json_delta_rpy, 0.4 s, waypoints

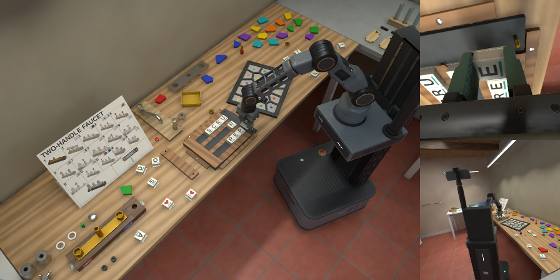R 539 -148 61, 1 1 -100, -43 90 0, 33. Base. Camera 1080 772 1419, -20 -54 -82, -93 37 -1

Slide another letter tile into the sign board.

{"arm": {"position": {"x": -5.4, "y": -2.6, "z": -25.1}, "rotation": {"roll": -0.9, "pitch": 0.4, "yaw": 0.0}, "grip": 0.24}, "base": {"forward": -0.1, "left": 0.0, "turn_left": 0.0}}
